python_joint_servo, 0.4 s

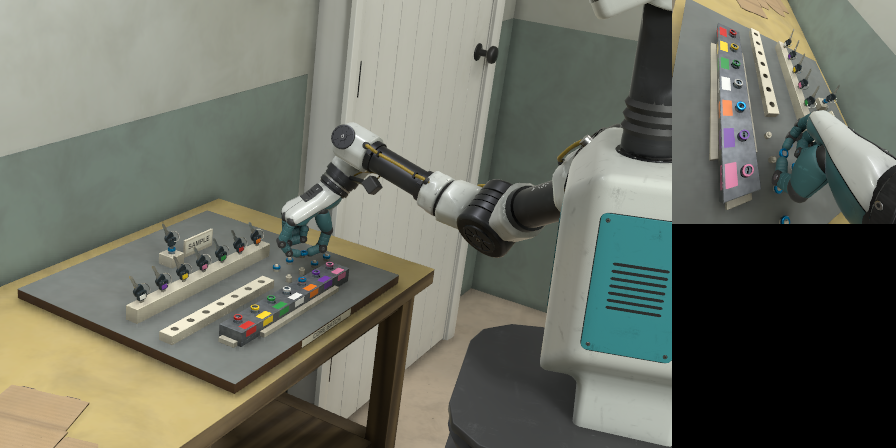R joints 37 44 62 66 -82 -55, 522 -515 54, 0 0 -100, 80 59 0, 3, tips 18 33 106, 19 59 108, 6 44 67, -10 41 60, -22 41 54. Torso joints 342. Base. Camera 79 1024 773, 23 -90 -38, -96 -28 9
arm.servo_j([0.652, 0.776, 1.081, 1.155, -1.429, -0.958])
arm.gripper.move(0.003)
arm.move_thumb(0.018, 0.033, 0.106)
arm.move_index(0.019, 0.059, 0.108)
arm.move_middle(0.006, 0.044, 0.067)
arm.move_ring(-0.010, 0.041, 0.060)
arm.move_little(-0.022, 0.041, 0.054)
torso.move(0.342)
base.move(0.000, 0.000, 0.000)

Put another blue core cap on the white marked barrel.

arm.servo_j([0.474, 0.773, 1.432, 1.154, -1.411, -0.702])
arm.gripper.move(0.001)
arm.move_thumb(0.018, 0.036, 0.105)
arm.move_index(0.019, 0.055, 0.106)
arm.move_ring(-0.010, 0.041, 0.059)
arm.move_little(-0.021, 0.040, 0.054)
